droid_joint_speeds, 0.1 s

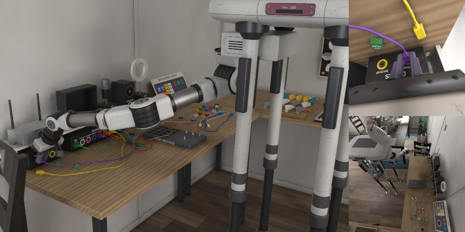R joints -69 77 94 59 -88 -46 11, 868 395 42, 56 -1 -83, 0 100 -1, 16. Torso joints 663. Base. Camera -345 1243 665, 53 -79 -30, -83 -56 1

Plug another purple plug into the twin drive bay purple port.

[0.00, -0.01, 0.00, -0.01, 0.00, 0.00, 0.00, 0.76, 0.000, 0.000, 0.000, 0.00]
